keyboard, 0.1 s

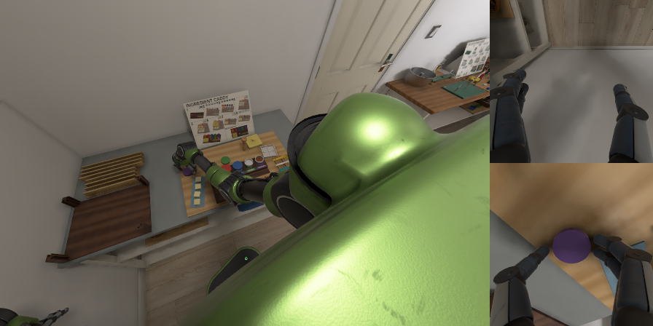R -347 841 525, 0 100 0, 97 0 -24, 67, tips 0 -43 146, 12 41 147, -12 41 147. L -638 787 -179, -14 99 2, 25 6 -97, 126, tips 0 75 145, 12 -74 147, -12 -74 147. Base. Head -45 55. Camera 871, 0 82 57, 100 0 0

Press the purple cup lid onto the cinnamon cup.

-
